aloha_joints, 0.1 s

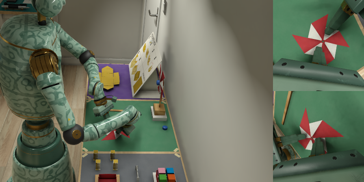R joints 24 33 -23 94 105 -114 19, 409 -211 18, -15 49 -86, 64 -62 -46, 0. L joints 57 1 -94 91 51 -79 72, 376 -144 17, 31 -36 -88, -74 -67 2, 0. Torso joints 338. Base. Camera 84 -1557 1162, 24 81 -54, 97 -24 8
[0.987, 0.019, -1.636, 1.584, 0.893, -1.376, 1.258, 0.00, 0.413, 0.576, -0.407, 1.634, 1.829, -1.990, 0.336, 0.00, 0.338, 0.000, 0.000, 0.000]

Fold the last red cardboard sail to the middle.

[1.031, 0.012, -1.630, 1.600, 0.976, -1.409, 1.208, 0.36, 0.446, 0.624, -0.424, 1.716, 1.879, -2.007, 0.436, 0.36, 0.338, 0.000, 0.000, 0.000]
